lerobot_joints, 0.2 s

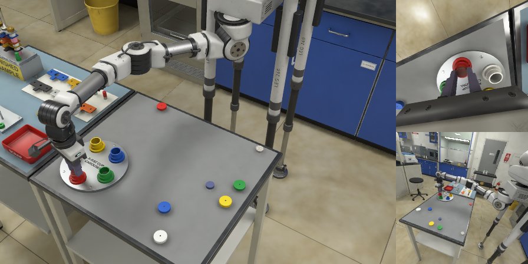R joints 36 96 -89 45 -86 98 -160, 899 -162 55, -4 0 -100, -19 -98 1, 24. Torso joints 522. Base. Camera 1393 579 972, -62 -39 -69, -53 85 0
{"j1.pos": 36.2, "j2.pos": 96.3, "j3.pos": -88.7, "j4.pos": 44.8, "j5.pos": -86.0, "j6.pos": 97.8, "j7.pos": -160.3, "grip.pos": 22, "t1.pos": 522.0, "forward.pos": 0.0, "left.pos": 0.0, "turn_left.pos": 0.0}

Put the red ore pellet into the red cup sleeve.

{"j1.pos": 36.2, "j2.pos": 96.4, "j3.pos": -88.7, "j4.pos": 44.7, "j5.pos": -86.0, "j6.pos": 97.8, "j7.pos": -160.3, "grip.pos": 31, "t1.pos": 522.1, "forward.pos": 0.0, "left.pos": 0.2, "turn_left.pos": 0.0}
